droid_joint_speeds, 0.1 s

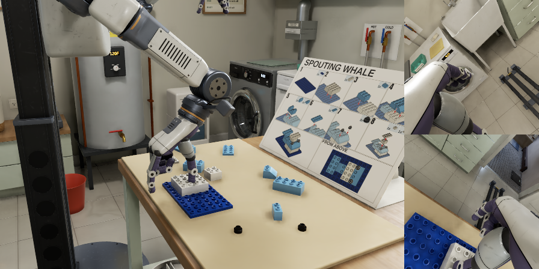R joints 58 94 -96 104 -97 87 3, 223 -559 47, 4 0 -100, -98 -18 -4, 51, tips 15 2 124, 15 92 126, 7 44 74, -10 40 66, -22 40 59. L joints 82 53 -52 109 66 -97 46, 560 256 400, 0 0 -100, -100 0 0, 96, tips 15 12 123, 21 -106 124, 4 -106 125, -13 -107 122, -28 -104 102. Torso joints 785. Base. Camera 92 -1267 390, 25 92 -31, 96 -27 0

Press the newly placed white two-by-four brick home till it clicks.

[0.03, 0.08, 0.07, 0.06, 0.01, 0.09, -0.03, 0.48, 0.000, 0.000, 0.000, 0.000, 0.000, 0.000, 0.000, 0.000, 0.000, 0.000, 0.000, 0.000, 0.000, 0.000, 0.000, -0.01, 0.01, 0.00, 0.01, 0.00, 0.00, 0.00, 0.00, 0.000, 0.000, 0.000, 0.000, 0.000, 0.000, 0.000, 0.000, 0.000, 0.000, 0.000, 0.000, 0.000, 0.000, 0.000, 0.002, 0.000, 0.000, 0.00]
